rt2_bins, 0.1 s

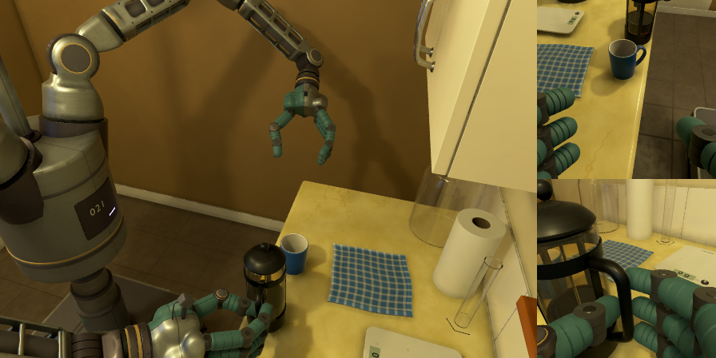R 745 -200 120, 71 67 -24, 68 -73 -1, 8, tips 0 -20 231, 37 8 233, 0 17 234, -37 20 234. L 697 359 216, 14 -80 -59, -98 -18 1, 117, tips 0 74 232, 37 -71 235, 0 -71 235, -37 -71 235. Camera 915 -652 855, -25 77 -59, 95 31 1

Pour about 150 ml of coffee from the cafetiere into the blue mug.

0 128 128 131 131 128 129 255 128 128 128 128 129 128 128 128 128 128 127 127 128 128 128 128 128 128 107 128 128 128 128 128 128 128 128 128 128 128 128
